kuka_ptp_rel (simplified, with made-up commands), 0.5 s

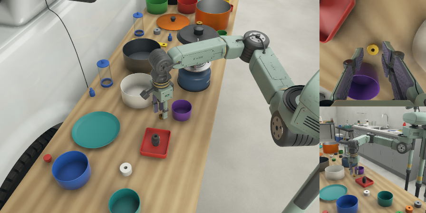R joints 40 96 -86 110 -83 92 -9, 674 121 44, 0 0 -100, 98 -19 0, 36. Torso joints 614. Base. Camera 108 636 847, 52 -47 -71, -68 -74 -1

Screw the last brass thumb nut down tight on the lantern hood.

PTP_REL {A1 0.38, A2 -1.27, A3 -1.68, A4 0.73, A5 -1.96, A6 -1.62, A7 0.07}
